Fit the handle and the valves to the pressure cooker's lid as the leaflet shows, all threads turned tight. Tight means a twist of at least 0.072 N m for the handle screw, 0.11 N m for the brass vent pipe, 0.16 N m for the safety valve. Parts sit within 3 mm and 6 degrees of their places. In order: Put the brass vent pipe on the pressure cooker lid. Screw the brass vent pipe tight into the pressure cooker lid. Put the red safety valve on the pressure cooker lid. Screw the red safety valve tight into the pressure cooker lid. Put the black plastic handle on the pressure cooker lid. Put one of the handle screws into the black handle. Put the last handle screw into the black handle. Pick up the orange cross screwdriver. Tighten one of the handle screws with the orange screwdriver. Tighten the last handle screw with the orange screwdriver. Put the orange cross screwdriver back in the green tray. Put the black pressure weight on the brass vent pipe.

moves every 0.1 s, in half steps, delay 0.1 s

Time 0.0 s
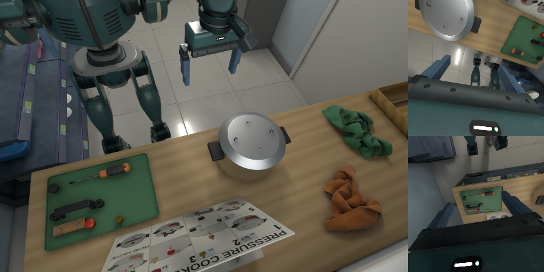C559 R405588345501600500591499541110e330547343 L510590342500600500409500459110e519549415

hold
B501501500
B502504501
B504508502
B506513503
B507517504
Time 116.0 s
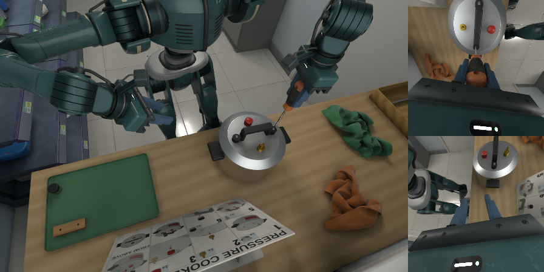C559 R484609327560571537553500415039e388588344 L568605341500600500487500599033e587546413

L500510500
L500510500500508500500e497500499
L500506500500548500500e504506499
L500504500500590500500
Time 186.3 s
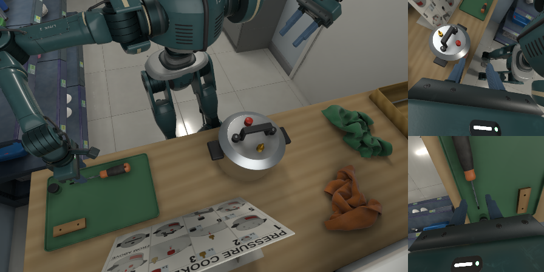C559 R409668302501600500534500406042e373599368 L568592388443574465448500585048e614571478

R412500464e501506497
R432498471
R459498481501500502500
R483500493
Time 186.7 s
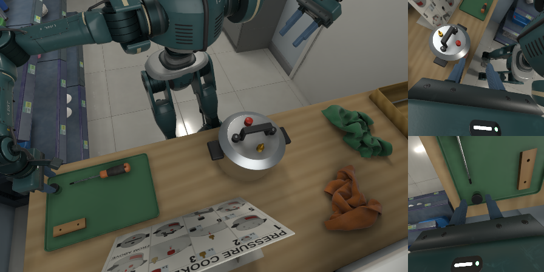C559 R391667295500600500534500406042e373599368 L568592388443574465448500585048e614571478

hold
hold
hold
hold
hold
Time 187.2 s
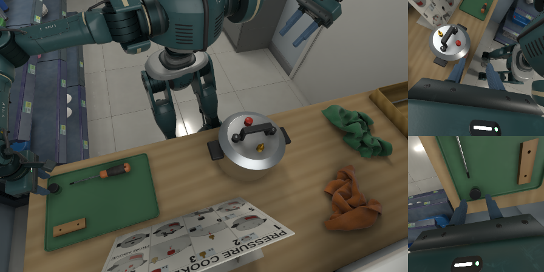C559 R390667295500600500534500406042e373599367 L568592388443574465448500585048e614571478

hold
hold
hold
R500502500
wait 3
R500514500
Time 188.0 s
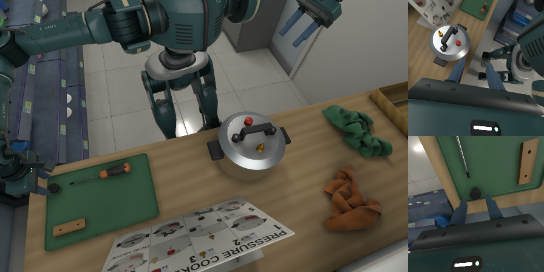C559 R390667295500600500534500406042e373599367 L568592388443574465448500585048e614571478

R498530501
R498542501
R498546501
R499540503
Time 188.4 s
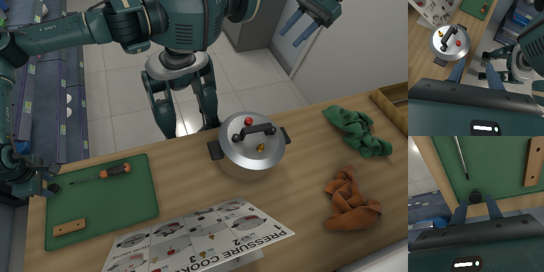C559 R390676295500600500534500406042e374598365 L568592388443574465448500585048e614571478

R499528503
R500514500
hold
hold
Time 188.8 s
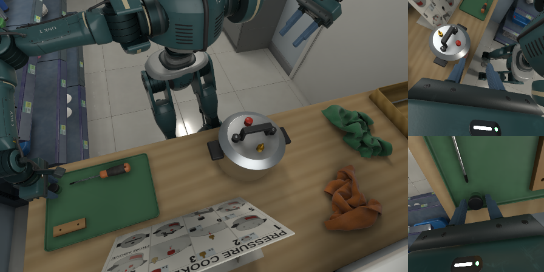C559 R390680295500600500534500406042e374598364 L568592388443574465448500585048e614571478

hold
R500500500500500500460
R500500500500500500460
R500500500500500500463
hold
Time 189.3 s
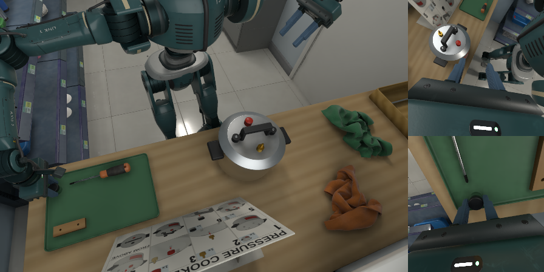C559 R390680295500600500534500406030e374598364 L568592388443574465448500585048e614571478

hold
hold
R503474501
R509448501
R535434506e493508519
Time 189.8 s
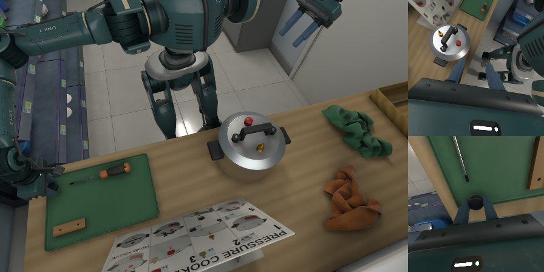C559 R390674295500600500534500406030e374598366 L568592388443574465448500585048e614571478

R564432512e497508509
R590446514e502498493
R604466518e508492479
R610472518500500500500e512490471
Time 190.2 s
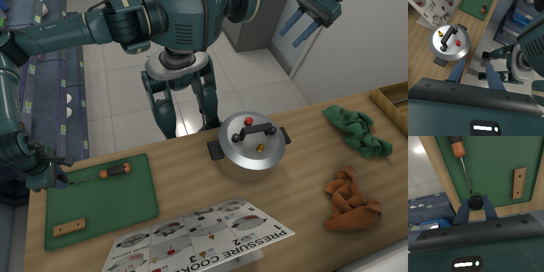C559 R409663299500600500534500406030e374598365 L568592388443574465448500585048e614572478

R610472518e518490463
R611474520
R611474520
R608474519
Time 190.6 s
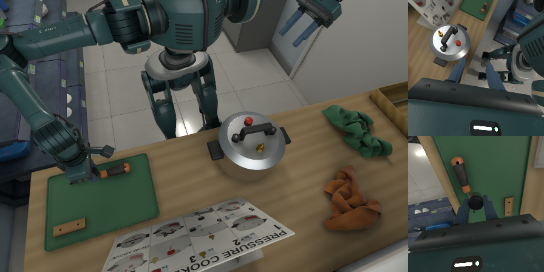C559 R434657303500600500533500406030e379595355 L568592388443574465448500585048e614571478

R610472518
R610472518
R610472518
R609474521e570466436
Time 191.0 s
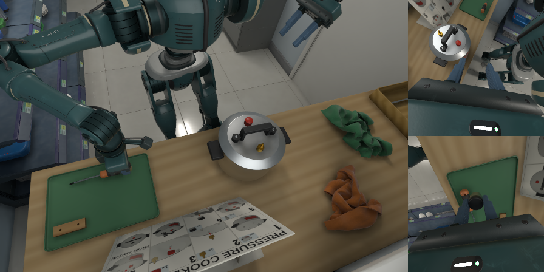C559 R459651308500600500533500406030e391590341 L568592388443574465448500585048e614571478

R608474519
R610470516
R610472518
R610472518
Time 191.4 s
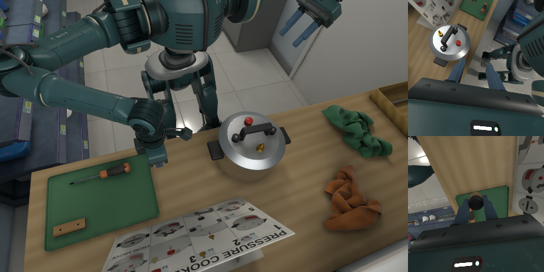C559 R483644312500600500533501406030e409583328 L568592388443574465448500585048e614571478

R610474518e598472464
R610474518e602468473
R610472518
R610472518498500501500
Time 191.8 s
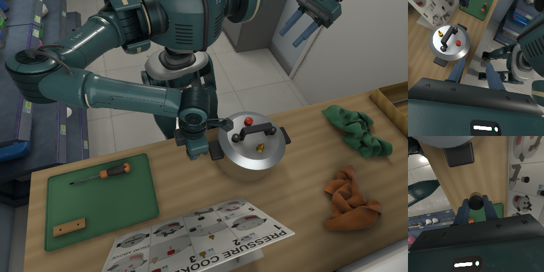C559 R508639317500600501533501406030e433577322 L568592388443574465448500585048e614571478

R610472518
R610472518499500498500
R610472518
R608474519
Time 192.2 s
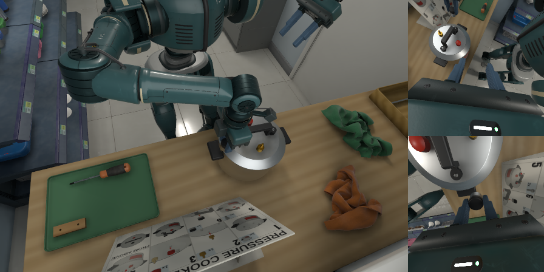C559 R533632321500600500533500406030e457574322 L568592388443574465448500585048e614571478

R606474518
R593476517
R573482513
R540490507
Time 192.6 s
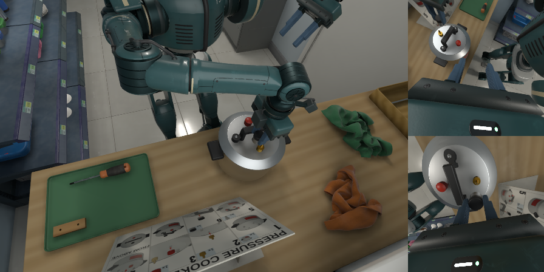C559 R553627325500600500533500406030e477574329 L569592388443574465448500585048e614571478

hold
hold
hold
hold
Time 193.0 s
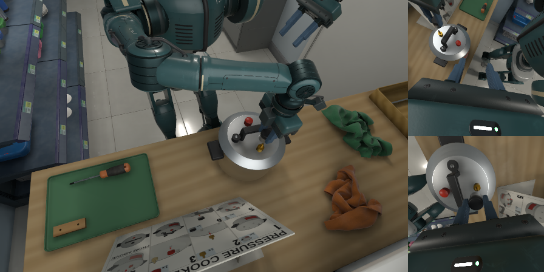C559 R555627325500600500533500406030e479574329 L568592388443574465448500585048e614571478

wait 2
R508520498
R513540496
R510544497
R502536499
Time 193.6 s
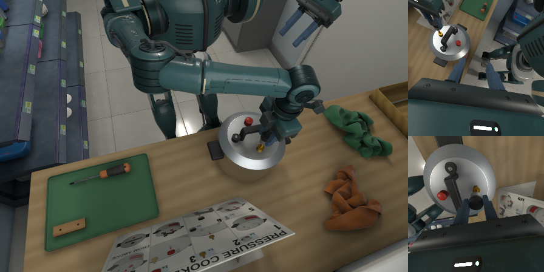C559 R556633325500600500533500406030e481577329 L568592388443574465448500585048e614571478

R500530500
R500526500
R500516500
hold
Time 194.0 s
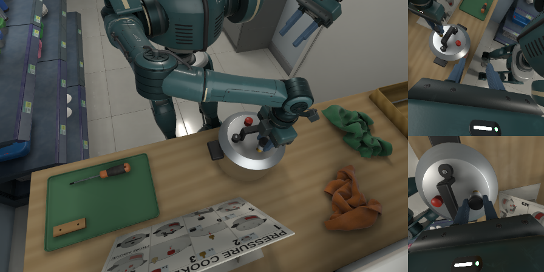C559 R557638325500600500533500406030e481580329 L568592388443574465448500585048e614571478

hold
hold
R500506500501500502512
hold
hold
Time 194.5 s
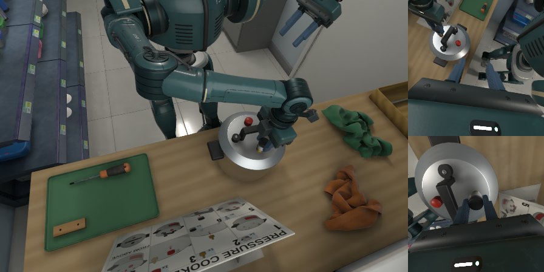C559 R557639325500600500533500406039e481580329 L568592388443574465448500585048e614571478

hold
R498488501
R500466500e497476505
R484452495
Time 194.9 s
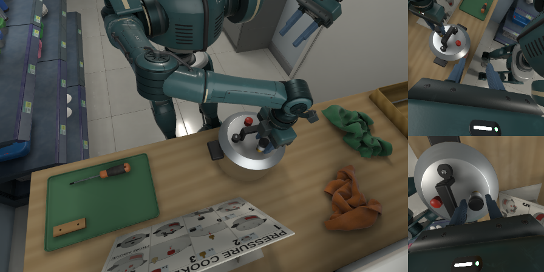C559 R556637325500600500533500406042e481578329 L568592388443574465448500585048e614571478

R455448489
R428458483
R409474478
R402482476
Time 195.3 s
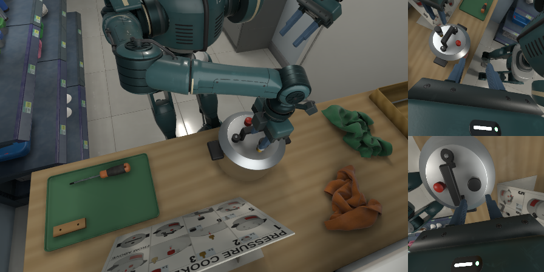C559 R545628322500600500533500406042e466572325 L568592388443574465448500585048e614571478

R400484474500500500500
R398486475
R398486475
R402484476e407496504
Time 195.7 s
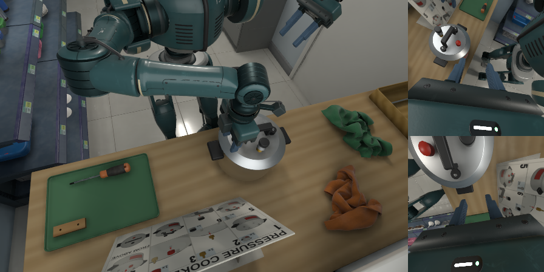C559 R522624316500600500533500406042e444572322 L568592388443574465448500585048e614571478

R405486477e413500508
R419488481e426504510
R436492484e445504511
R461494489
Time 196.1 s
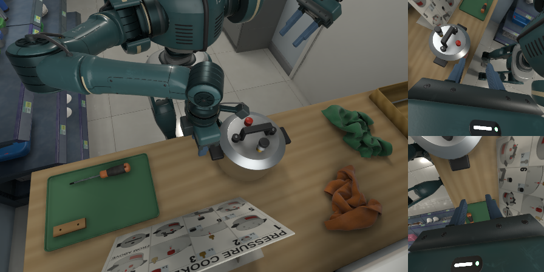C559 R503621311501600500533500406042e427572324 L568592388443574465448500585048e614572478

R484498496
hold
hold
hold
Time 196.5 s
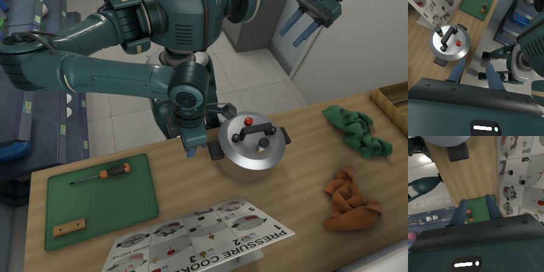C559 R499621310500600500533500406042e425572325 L568592388443574465448500585048e614572478

hold
hold
hold
hold
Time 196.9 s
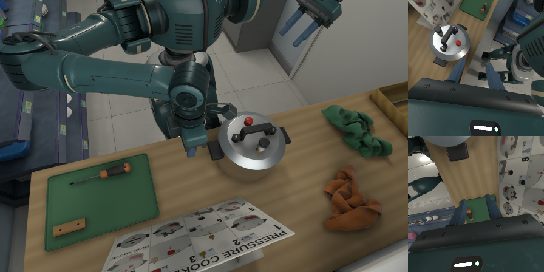C559 R499621310500600500533500406042e425572324 L568592388443574465448500585048e614572478

hold
hold
hold
hold
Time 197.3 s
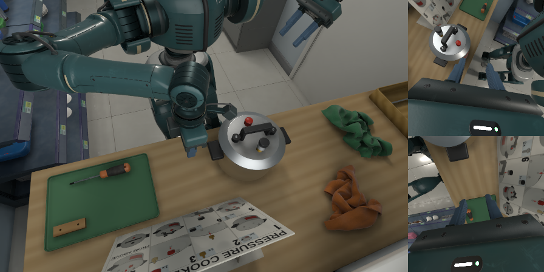C559 R499621310500600500533500406042e425572324 L568592388443574465448500585048e614572478

done
